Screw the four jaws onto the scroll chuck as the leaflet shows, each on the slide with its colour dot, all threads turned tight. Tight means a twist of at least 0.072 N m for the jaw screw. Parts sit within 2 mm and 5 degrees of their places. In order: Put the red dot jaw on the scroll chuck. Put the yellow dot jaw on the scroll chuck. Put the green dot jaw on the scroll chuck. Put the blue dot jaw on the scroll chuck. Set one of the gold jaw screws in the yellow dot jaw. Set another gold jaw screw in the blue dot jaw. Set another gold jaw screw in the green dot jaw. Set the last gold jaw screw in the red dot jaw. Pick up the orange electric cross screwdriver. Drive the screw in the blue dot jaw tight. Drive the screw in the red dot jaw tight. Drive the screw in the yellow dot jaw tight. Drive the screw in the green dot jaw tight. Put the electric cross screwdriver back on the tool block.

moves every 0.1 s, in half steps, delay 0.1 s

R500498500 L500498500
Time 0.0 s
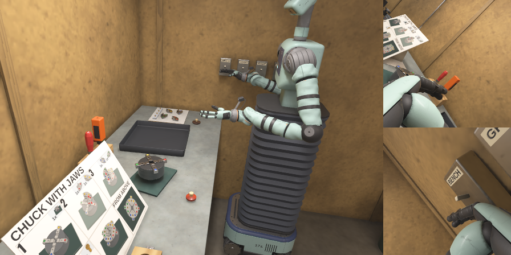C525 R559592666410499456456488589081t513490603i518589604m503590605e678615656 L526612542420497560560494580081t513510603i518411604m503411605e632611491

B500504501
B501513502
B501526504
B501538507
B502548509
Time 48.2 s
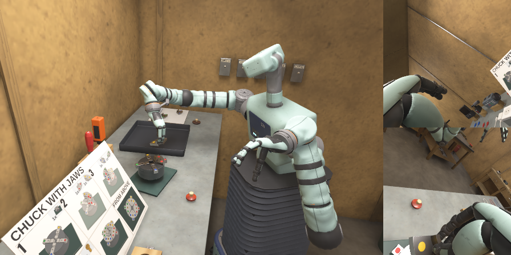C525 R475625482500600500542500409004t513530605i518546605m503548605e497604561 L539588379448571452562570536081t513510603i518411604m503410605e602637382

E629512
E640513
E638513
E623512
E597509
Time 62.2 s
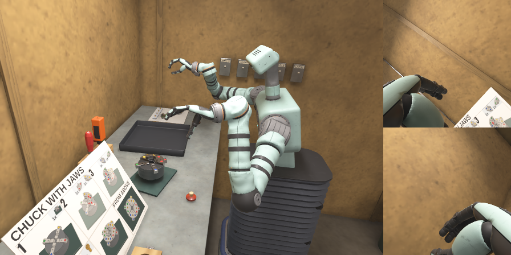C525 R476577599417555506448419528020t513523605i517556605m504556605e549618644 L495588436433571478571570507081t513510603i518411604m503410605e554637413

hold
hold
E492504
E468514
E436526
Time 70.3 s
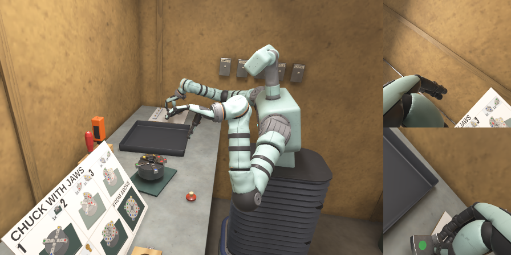C525 R475651626501600501400501508004t513531604i517548605m503547605e564629652 L495588436433571477571570507081t513510603i518411604m503410605e554637413

R547508423501460497500
R547508423500458496500
R544506422498456497500
R544508422498456497500
R545508424500456496500
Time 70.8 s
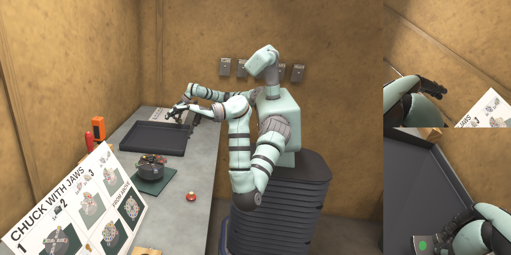C525 R488654604502600503405502469004t513531604i517548605m503547605e566632652 L495588436433571477571570507081t513510603i518411604m503410605e554637413

R547508423500458496500
R547508423499462498500
R547506423499464498500
R545506424498468497500
R544508422498474497500
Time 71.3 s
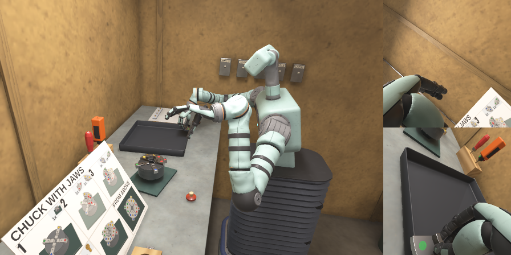C525 R500657584503600504422505437004t513531604i517548605m503547605e562635648 L495588436433571477571570507081t513510603i518411604m503410605e554637413

R546508421499478498500t499513496
R545508427499480498500
R539516437499484498500e480528467
R532524448499486498500
R520528472
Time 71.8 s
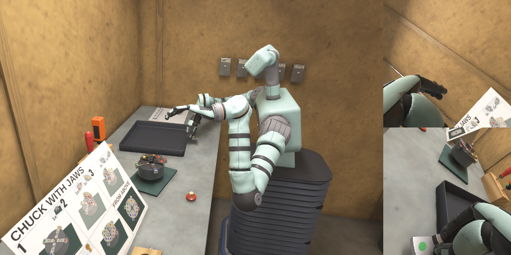C525 R512661564503600505435506424004t512531605i517548605m503547605e557641640 L495588436433571477571570507081t513510603i518411604m503410605e554637413

R509530492
R503524501
R501512502
R503504501
hold
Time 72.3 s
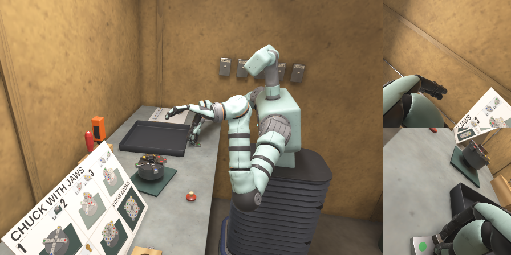C525 R513668561504600504437506423004t511531605i517548605m503547605e559645639 L495588436433571478571570507081t513510603i518411604m503410605e554637413

hold
R503496501
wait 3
R501498502t501508497i500496499m500497499
Rt500501500i500499500m500499500
Rt500499500i500501500m500501500
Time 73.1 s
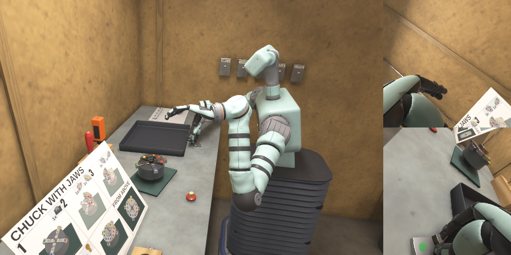C525 R513668561504600504437506423005t512530605i517548605m503548605e559645639 L495588436433571478571570507081t513510603i518411604m503410605e554637413

Rt500499500i500502500m500502500
Rt500498500i500502500m500503500
Rt500498500i500503500m500503500
Rt500492499i500507500m500508500
Rt501494499m500509500
Ri501504500m500508500
Rt501499500m500502500
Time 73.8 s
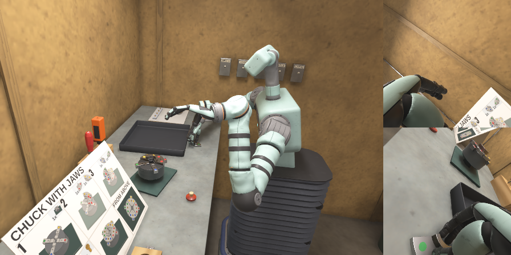C525 R513668561504600504437506423020t512523604i517555605m503556605e559645639 L495588436433571478571570507081t513510603i518411604m503410605e554637413

R503492501m500499500
R503482501m500498500
R503468501
R501452502
R499436503500504500500
